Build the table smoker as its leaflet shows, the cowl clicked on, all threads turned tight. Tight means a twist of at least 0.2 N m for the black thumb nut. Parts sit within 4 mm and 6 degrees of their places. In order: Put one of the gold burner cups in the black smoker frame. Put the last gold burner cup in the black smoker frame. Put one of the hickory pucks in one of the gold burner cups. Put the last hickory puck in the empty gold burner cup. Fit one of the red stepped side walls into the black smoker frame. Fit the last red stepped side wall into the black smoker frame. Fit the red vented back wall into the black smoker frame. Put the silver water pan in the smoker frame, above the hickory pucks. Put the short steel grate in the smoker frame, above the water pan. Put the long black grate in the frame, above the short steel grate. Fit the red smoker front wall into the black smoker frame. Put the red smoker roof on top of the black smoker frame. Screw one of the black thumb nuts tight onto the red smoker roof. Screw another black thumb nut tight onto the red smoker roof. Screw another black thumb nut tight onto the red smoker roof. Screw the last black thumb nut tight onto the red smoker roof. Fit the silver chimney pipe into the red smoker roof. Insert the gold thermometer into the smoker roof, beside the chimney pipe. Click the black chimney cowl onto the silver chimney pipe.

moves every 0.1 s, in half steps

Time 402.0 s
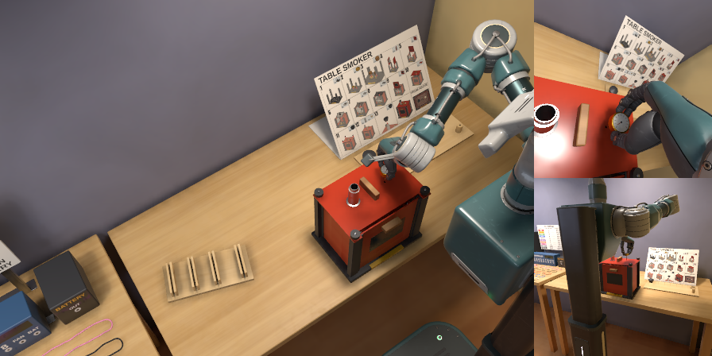C554 R553797465499600499488501599029t515525624i524568625m507569625r490543556l478542551e612725495

R497510499
R498508497
R500508496
R501508497
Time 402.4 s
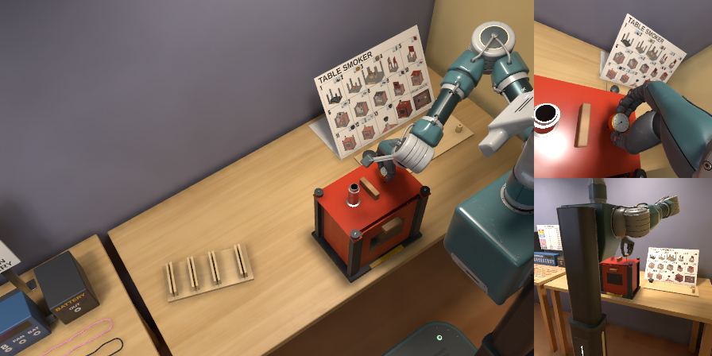C554 R553799465499600499488501599029t515525624i524568625m507569625r490543556l478542551e612727496

R501510497
R499510498t502515496
R498512497
R500512496
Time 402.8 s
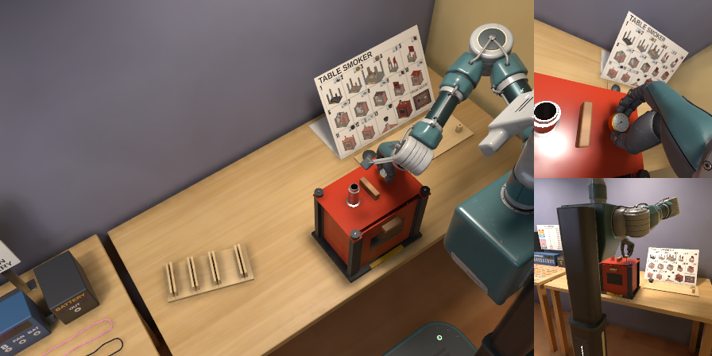C554 R553801465499600499488501599029t515525624i524569625m507569625r490543556l478542551e611728496

R500512496
R501510497t502516495i499491498m499492497
R499510498t502517495
R500510496
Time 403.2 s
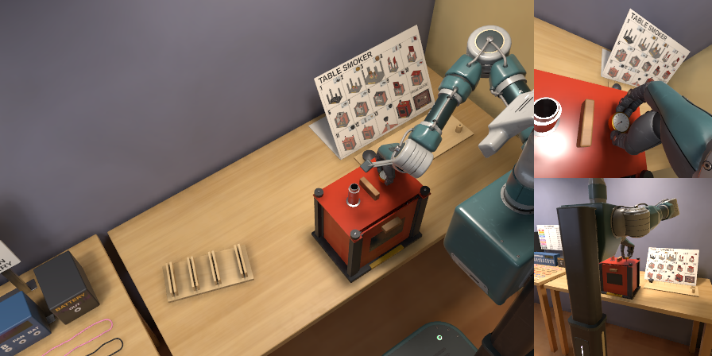C554 R553804465499600499488501599028t515526624i524568625m506569625r490543556l478542551e611730496

R500512496t501518495i498490498m500491497
R500512496t501519495
R499512498
R499510498
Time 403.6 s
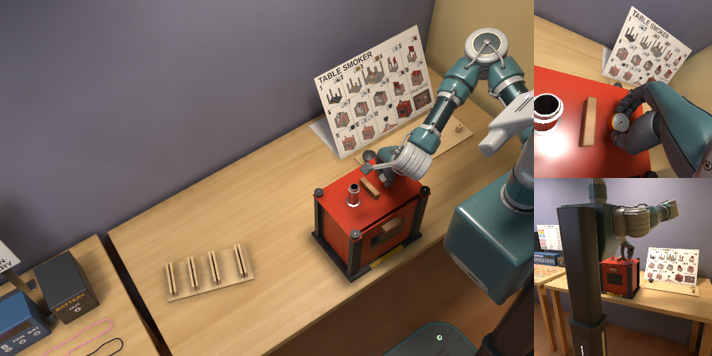C554 R553807465499600499488501599028t515526624i524568625m506569625r490543556l478542551e610732496

R500510496
R500508496t501517495i499491497
R500508496
R500506496
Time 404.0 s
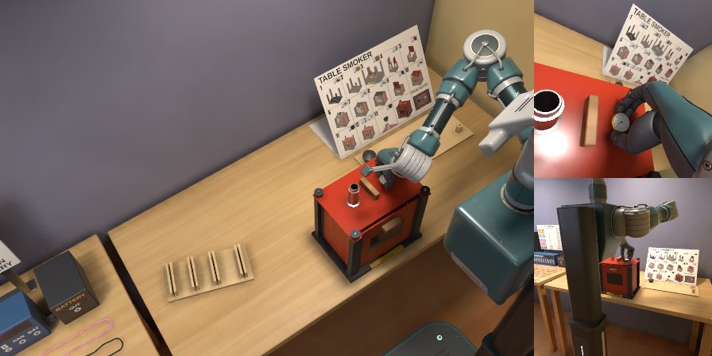C554 R553809465499600499488501599028t515526624i524568625m506569625r490543556l478542551e610733496

hold
Rt502518495i498490498
R498500497t502519495
Rt502521494i498489497m500490497
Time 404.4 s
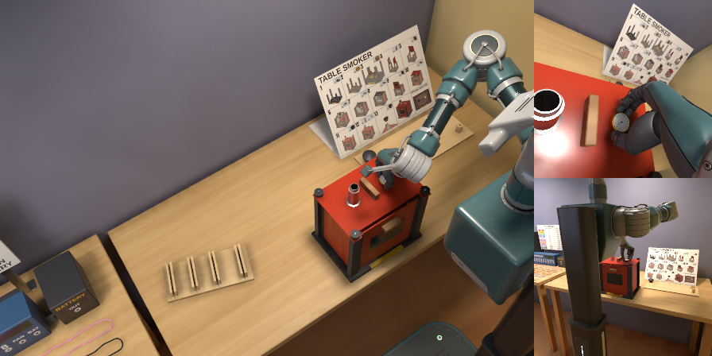C554 R553809465499600499488501599028t514526624i524568625m506569625r490543556l478542551e610733496

Rt502517496i499491498m500492498
Rt501506499i500497499m500497499
R499498498t500499500i500501500m500501500
Rt500499500i500502500m500501500
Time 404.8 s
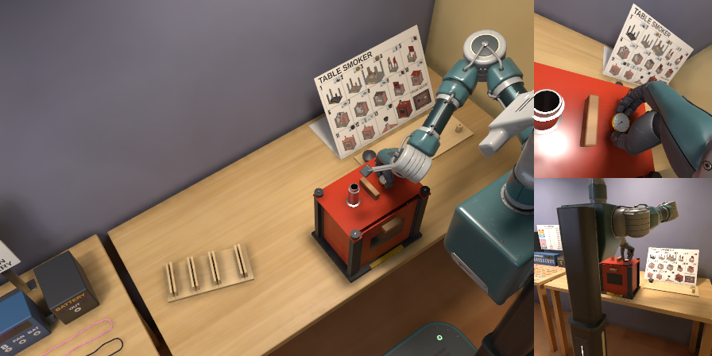C554 R553809465499600499488501599031t514524624i524569625m506570625r490543556l478542551e610733496

R500496496t500498500i500502500m500502500
R500496496t500498500i500502500m500502500
Rt501494500i500505500m500506500r500499501l500499501
R499496498t501489500i500511500m500511500r500497503l500500503
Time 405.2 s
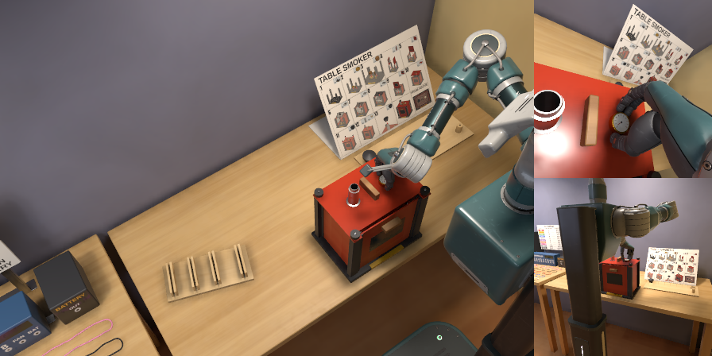C554 R553808465499600499488501599039t514520624i524574625m506575625r490542556l478541552e610733496

R499492498t501486500i500514500m500513500r500498506l500499504
R501478497r500499504e506480498
R502464499r500500503l501498505
R500458514500492500500r500500502l501498503
